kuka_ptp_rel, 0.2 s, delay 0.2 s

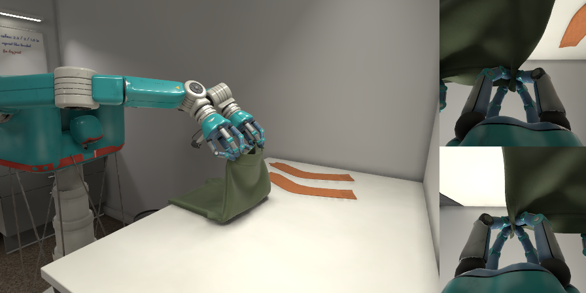R joints 97 20 -82 55 55 -70 31, 704 -69 1001, 70 -16 -69, 63 59 50, 6, tips 0 -10 120, 12 0 119, 0 10 119, -9 0 119. L joints 86 24 -62 55 53 -58 -5, 734 69 1001, 71 -16 -69, -32 80 -51, 5, tips 0 9 120, 10 0 120, 0 -9 120, -6 0 118. Torso joints 403. Base. Camera 914 -750 1177, -35 91 -21, 93 36 2

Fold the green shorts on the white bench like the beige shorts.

R: PTP_REL {A1 0.20, A2 0.49, A3 0.01, A4 1.29, A5 -0.24, A6 -0.57, A7 0.66}
R: GRIP(0.0)
L: PTP_REL {A1 -0.08, A2 0.72, A3 0.07, A4 1.61, A5 -0.35, A6 -0.53, A7 0.84}
L: GRIP(0.0)
